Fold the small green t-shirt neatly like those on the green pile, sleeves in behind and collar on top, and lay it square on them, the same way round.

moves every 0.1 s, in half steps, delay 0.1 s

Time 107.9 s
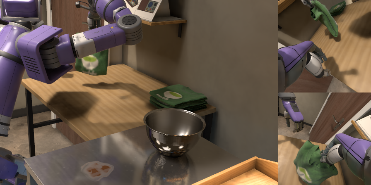C522 R451594673500600500485500599000t516539625i522552626m504550625r487547622e498569592 L394625698500600500400500500031t515476625i521430625m504430625r488430621e300596687

R526490449498514500500 L502500498
R528492449498516500500 L509500494
R529494446500516500500 L518500490
R531494448500514500500 L526500486
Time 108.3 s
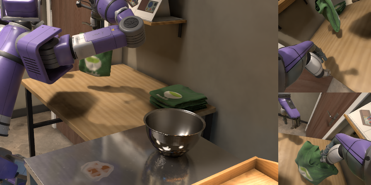C522 R457592662500600500497500600000t515539625i522552626m504550625r487547622e500568582 L395625697500600500400500500031t515476625i521430625m504430625r488430621e300596688

R534494449498514500500 L531498483
R534496451498518500500 L533498484
R536498449500520500500 L535498482
R537498447500520500500e498506437 L536498480500498500500
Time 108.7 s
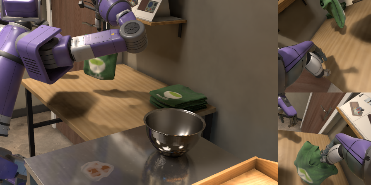C522 R464591651500600500509500600000t515539625i522552626m504550625r487547622e501570570 L402625694500600500400500500031t515476625i521430625m504430625r488430621e306598691

R541498446498520500500 L540500479
R539498446498520498500 L542498478e541502520
R539500446500520498500 L544498476
R541500446500520500500 L544498476
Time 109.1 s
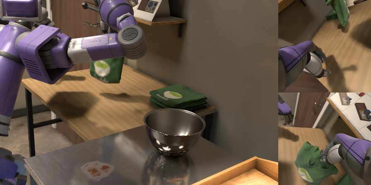C522 R472591640500600500524500597000t515539625i522552626m504550625r487547622e501573557 L411625689500600500400500499031t515476625i521430625m504430625r488430621e315600696

R543498443498520500500 L545500474
R543498445498520500500 L548498475
R542500448500520500500 L550498475500498500500
R540500448500522500500 L551498472
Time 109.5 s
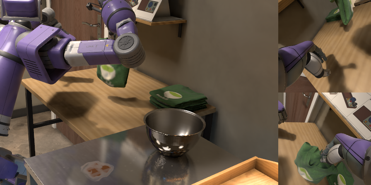C522 R481591628500600500538500593000t515539625i522552626m504550625r487547622e499577545 L421624684500600500400500499031t515476625i521430625m504430625r488430621e326601699

R540500450500520500500 L551498472
R541500452498520498500 L549498473
R543500454498518498500 L549498473
R543500454500518500500 L549498473
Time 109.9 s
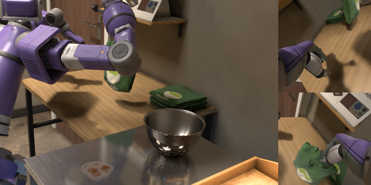C522 R490591617500600500551500586000t515539625i522552626m504550625r487547622e495581535 L431624678499600500400499498031t515476625i521430625m504430625r488430621e340602702

R545500455500518500500 L549500473e556492502
R548500457500518500500 L551498472
R549500461500518500500 L550498475500498500500
R547500463500518500500 L548498475
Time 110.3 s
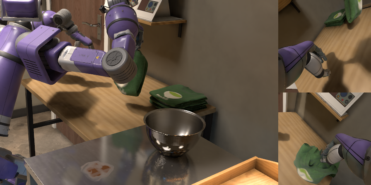C522 R500591608500600501562500578000t515540625i522552626m504550625r487547622e491586528 L442624672499600500400499498031t515476625i521430625m504430625r488430621e352601702

R544500468498518498500 L546498475
R541502470498518498500 L546498475
R538502475500516500500 L544498476
R532500479500512500500 L542500476
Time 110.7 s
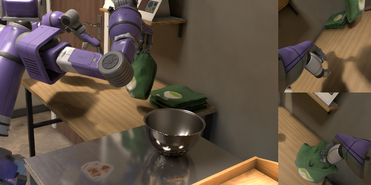C522 R509592601500600500572500570000t515540625i522552626m504550625r487547622e489587524 L452623667499600500400499497031t515476625i521430625m504430625r488430621e364600700

R529500481500510500500 L540500479500498498500
R525502484500508500500 L539498481
R524504487500506498500 L535498482
R524502487500506498500 L533498480
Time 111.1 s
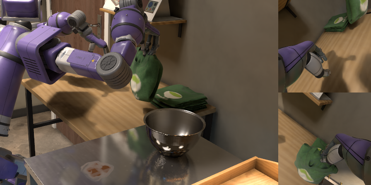C522 R515592597500600500576500565000t515540625i522552626m504550625r487547622e487588522 L461623663500600500400500496031t515476625i521430625m504430625r488430621e374600697

R522502489500506500500 L531498483
R519502494500506500500 L528500486
R516502497500506500500 L522500487
R508502498 L513500493
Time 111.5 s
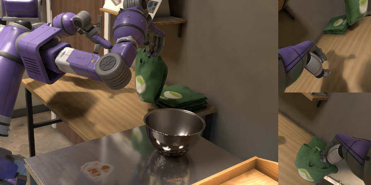C522 R520592595500600500579500561000t515540625i522552626m504550625r487547622e487588521 L467623659500600500400500496031t515476625i521430625m504430625r488430621e380599694

R502500500
hold
hold
L500500500
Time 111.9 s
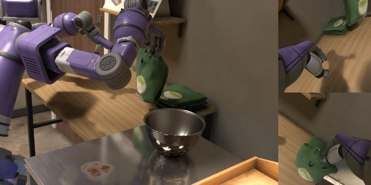C522 R520592595500600500580500560000t515540625i522552626m504550625r487547622e487588521 L468623658500600500400500496031t515476625i521430625m504430625r488430621e382599694

hold
hold
hold
hold
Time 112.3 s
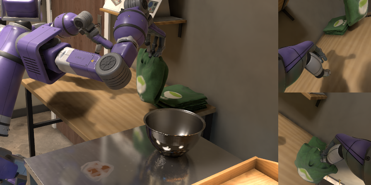C522 R520592595500600500580500560000t515540625i522552626m504550625r487547622e487588521 L468623658500600500400500496031t515476625i521430625m504430625r488430621e382599694

hold
hold
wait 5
R510500506
R519500512
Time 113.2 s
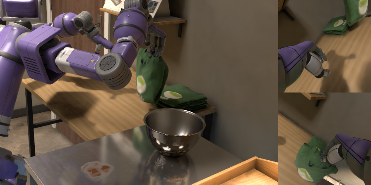C522 R520592595500600500580500561000t515540625i522552626m504550625r487547622e487588521 L468623658500600500400500496031t515476625i521430625m504430625r488430621e382599694

R522500516
R520500516
R520500514
R517500513
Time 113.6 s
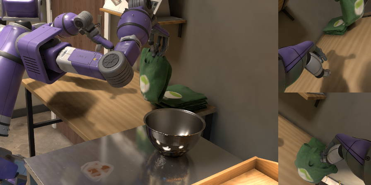C522 R524592598500600500580500561000t515540625i522552626m504550625r487547622e489587524 L468623658500600500400500496031t515476625i521430625m504430625r488430621e382599694

R517500513
R517500511
R517500511
R513502511
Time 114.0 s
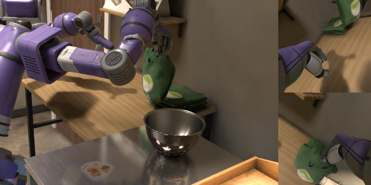C522 R528593600500600500580500561000t515540625i522552626m504550625r487547622e491586526 L468623658500600500400500496031t515476625i521430625m504430625r488430621e382599694

R512506510
R512508508
R512510508
R512510508
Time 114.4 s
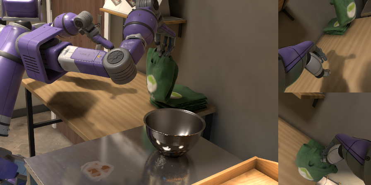C522 R531594603500600500580500561000t515540625i522552626m504550625r487547622e492586528 L468623658500600500400500496031t515476625i521430625m504430625r488430621e382599694

R512510510
R512512510
R512514510
R512514510
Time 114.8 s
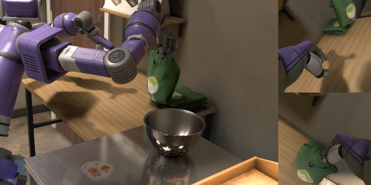C522 R534596604500600500580500560000t515540625i522552626m504550625r487547622e492586529 L468623658500600500400500496031t515476625i521430625m504430625r488430621e382599694

R512516510
R512516508
R507512505
hold
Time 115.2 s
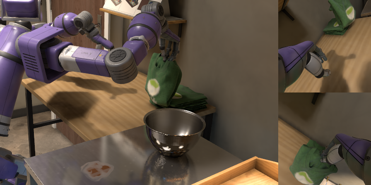C522 R536599606500600500580500561000t515540625i522552626m504550625r487547622e493586530 L468623658500600500400500496031t515476625i521430625m504430625r488430621e382599694

hold
hold
hold
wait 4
R510500508502500498500
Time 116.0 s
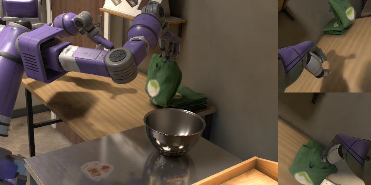C522 R537600607500600500580500561000t515540625i522552626m504550625r487547622e493586530 L468623658500600500400500496031t515476625i521430625m504430625r488430621e382599694

R522500516
R525502519502500498500
R525504519502500498500
R524504517502500498500
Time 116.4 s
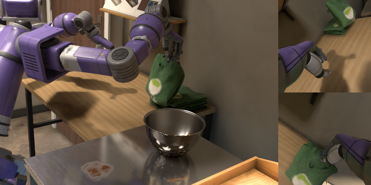C522 R541600610501600501580498561000t515540625i522552626m504550625r487547622e494586532 L468623658500600500400500496031t515476625i521430625m504430625r488430621e382599694

R524504517502500498500
R525508519503500495500
R527514519503500495500
R525520519503500495500
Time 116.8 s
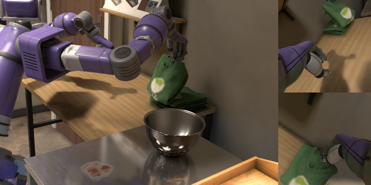C522 R546602614504600503579496561000t515540625i522552626m504550625r487547622e496585535 L468623658500600500400500496031t515476625i521430625m504430625r488430621e382599694

R524524517503500495500
R524528517503500495500
R524528515503500497500
R522528516503500497500
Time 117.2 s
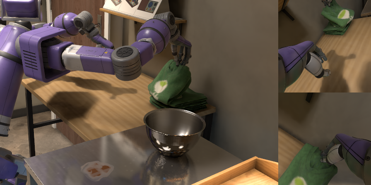C522 R552607617506600504579492561000t515540625i522552626m504550625r487547622e497586537 L468623658500600500400500496031t515476625i521430625m504430625r488430621e382599694

R520530514503502495500
R517532513503502495500e502500500
R517532513503500495500e502500500
R517532511503500495500
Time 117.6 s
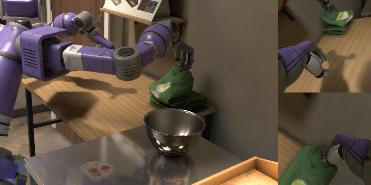C522 R556613621509599507579489560000t515540625i522552626m504550625r487547622e497587539 L468623658500600500400500496031t515476625i521430625m504430625r488430621e382599694

R514534509503500497500
R510520506
R502508502
hold
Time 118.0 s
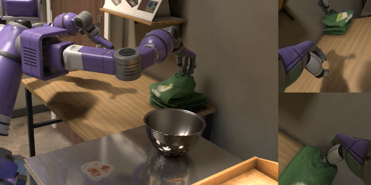C522 R559619622511599508579486560000t515540625i522552626m504550625r487547622e497587539 L468623658500600500400500496031t515476625i521430625m504430625r488430621e382599694

hold
hold
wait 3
R505512503502500498500
R510526508
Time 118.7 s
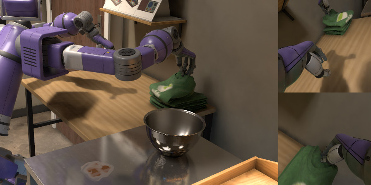C522 R559619622511599509579486560000t515540625i522552626m504550625r487547622e497587539 L468623658500600500400500496031t515476625i521430625m504430625r488430621e382598694

R510534508502500498500
R508532508502500498500
R508528507503500497500
R507526505503500497500
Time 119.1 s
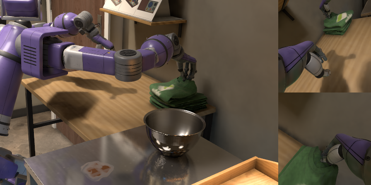C522 R561626624513599510579484560000t515540625i522552626m504550625r487547622e498588540 L468623658500600500400500496031t515476625i521430625m504430625r488430621e382598694

R507524505
R505522505502500498500
R503520505
R503520503502500498500
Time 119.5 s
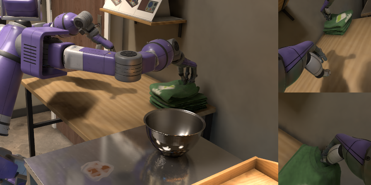C522 R562631625514598511578482560000t515540625i522552626m504550625r487547622e498589540 L468623658500600500400500496031t515476625i521430625m504430625r488430621e382598694

R503518503502500498500
R503518503502500498500
R503516503502500498500
R502514502
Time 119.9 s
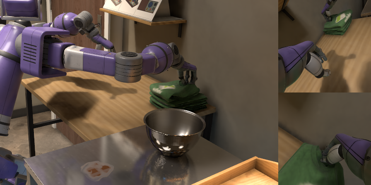C522 R563635626516598512578480559000t515540625i522552626m504550625r487547622e498590541 L468623658500600500400500496031t515476625i521430625m504430625r488430621e382598694

hold
hold
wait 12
R500496502
R503488503
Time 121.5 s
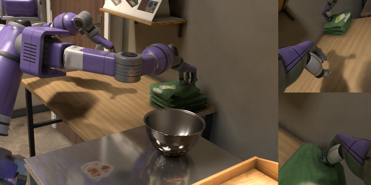C522 R563635626516598512578479559000t515540625i522552626m504550625r487547622e498591541 L468623658500600500400500496031t515476625i521430625m504430625r488430621e382598694

R504488507502500498500
R504494509503500495500
R504500509503500495500
R504502507503500497500
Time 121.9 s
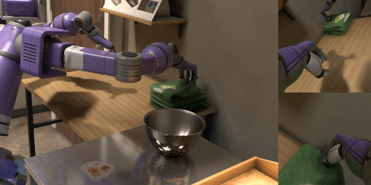C522 R564633628518597514577477559000t515540625i522552626m504550625r487547622e498590541 L468623658500600500400500496031t515476625i521430625m504430625r488430621e382598694

R503504503
R500504502
R500506500
R500508500
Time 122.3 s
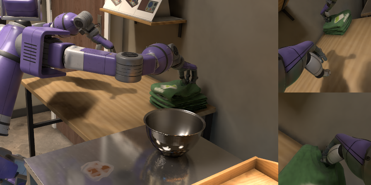C522 R564634628519597515577476559000t515540625i522552626m504550625r487547622e498591542 L468623658500600500400500496031t515476625i521430625m504430625r488430621e382598694

hold
hold
hold
R502502502498500502500
R505500503497500503500t503525489i498485494m501495497r500503500
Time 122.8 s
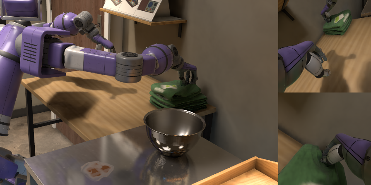C522 R564635628519597515577476559000t515540625i522552626m504550625r487547622e498591542 L468623658500600500400500496031t515476625i521430625m504430625r488430621e382598694

R505500505497500505500t502508496i499499498m500506499r500512501
R505500505497500505500t500490499i499509499m500514500r500516501
R505500505497500505500t500485499i499517500m500514499r500518501
R507500505495500505500t501483500i499517498m500514500r500511499
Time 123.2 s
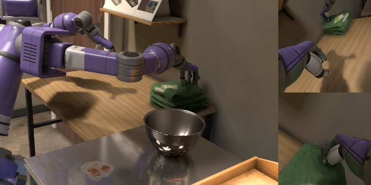C522 R565635629516598512578480560005t515537624i521556625m504559625r487560622e499591544 L468623658500600500400500496031t515476625i521430625m504430625r488430621e382598694

R505500505495500505500i499510500m500507501r500506499
R505500505497500505500t500497501i499502500m500503501
R507500503497500505500
R505498503497500505500t500503500i500501500r500499500
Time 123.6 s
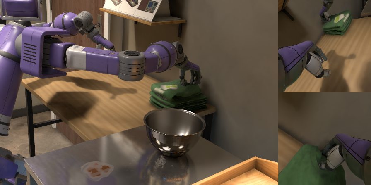C522 R566635630512599509579485560030t515524624i521569625m504568625r487568622e500591547 L468623658500600500400500496031t515476625i521430625m504430625r488430621e382598694

R502498502497500503500t500509498i500497499m500497499r500495500
Rt501511498i500496499m500496499
Rt500508498m500497499
Rt500502500i500499500m500499500
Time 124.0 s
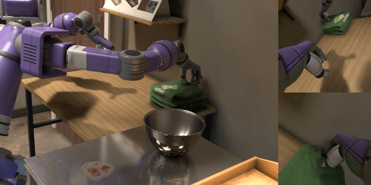C522 R566635630510599507579488560018t516533623i521566625m504565625r487564622e501591549 L468623658500600500400500496031t515476625i521430625m504430625r488430621e382598694

Rt499491502i500503501m500503501r500505500
Rt499489502
Rt500492501
Rt500498500
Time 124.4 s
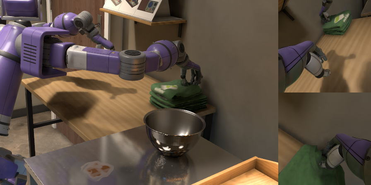C522 R566635630510599507579488560027t515526625i521568625m504567625r487568622e501591549 L468623658500600500400500496031t515476625i521430625m504430625r488430621e382598694

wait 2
R500490500
R500478500
R498470498
R497470497
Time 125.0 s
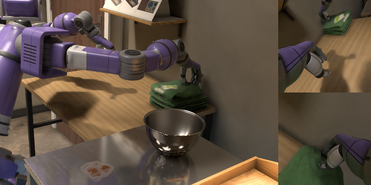C522 R567633630510599508579488560028t515525624i521568626m504568625r487568622e501591549 L468623658500600500400500496031t515476625i521430625m504430625r488430621e382598694

R496470493498504502500
R497468486499508504500
R495468477497510505500
R493466469497510503500
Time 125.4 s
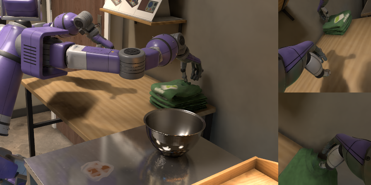C522 R566626628509599507581489558028t515525624i521568626m504568625r487568622e501589548 L468623658500600500400500496031t515476625i521430625m504430625r488430621e382598694

R490468465497510503500
R490472465497510505500
R492476465497510507500
R493478467495508507500
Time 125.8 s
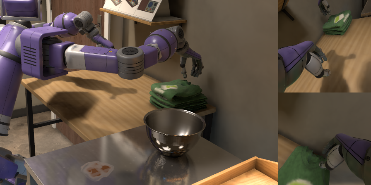C522 R564620621507600504585492552028t515525624i521568626m504568625r487568622e500588545 L468623658500600500400500496031t515476625i521430625m504430625r488430621e382598694

R490482465494508510500
R491484467496508509500
R495490479497506505500
R498498492
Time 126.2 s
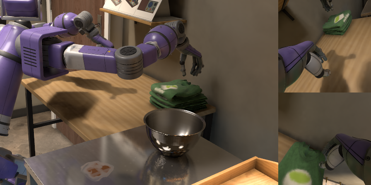C522 R562616614501600501588499547028t515525624i521568626m504568625r487568622e499587542 L468623658500600500400500496031t515476625i521430625m504430625r488430621e382599694

hold
hold
R498514527500496500500
R496528554500490500500
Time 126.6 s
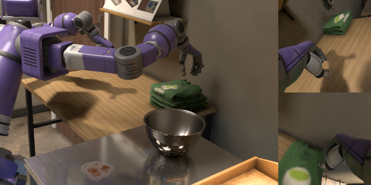C522 R561615613500600500589500546028t515525624i521568626m504568625r487568622e498587542 L468623658500600500400500496031t515476625i521430625m504430625r488430621e382598694

R495534562500486500500
R496532554500488500500
R497530542500488500500e507500523
R497528533500488500500
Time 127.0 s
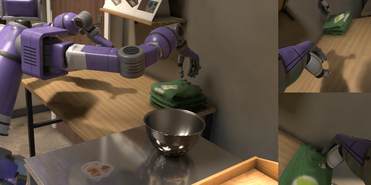C522 R561622624500600500585500553028t515525624i521568626m504568625r487568622e501588549 L468623658500600500400500496031t515476625i521430625m504430625r488430621e382598694

R497526523502490500500
R496530517500494500500
R496526511500496500500
R498524509500496500500
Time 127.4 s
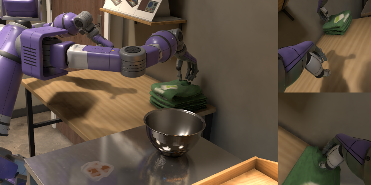C522 R560628630500600500581500559028t515525624i521568626m504568625r487568622e502588552 L468623658500600500400500496031t515476625i521430625m504430625r488430621e382599694

R501520506
R501518504
R500518502
R502516500
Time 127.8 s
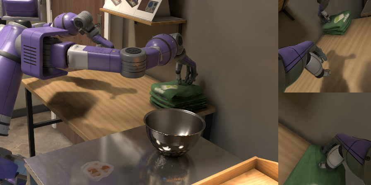C522 R560632631500600500580500560028t515525624i521568626m504568625r487568622e502590552 L468623658500600500400500496031t515476625i521430625m504430625r488430621e382599694

R502512500
R500508500
R500504500
hold
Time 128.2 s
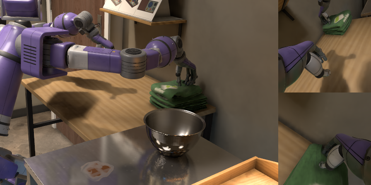C522 R560635631500600500580500560028t515525624i521568626m504568625r487568622e502590552 L468623658500600500400500496031t515476625i521430625m504430625r488430621e382599694

R502492498t500501500i501500500
R502482498
R501476496
R503478493
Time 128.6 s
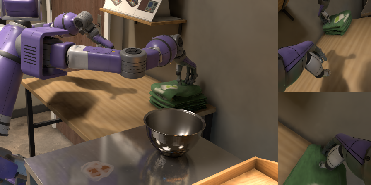C522 R560632631500600500580500560027t515526624i521568626m504568625r487568622e502590552 L468623658500600500400500496031t515476625i521430625m504430625r488430621e382599694

R508486482
R514494472i499500500
R517500467
R516500470
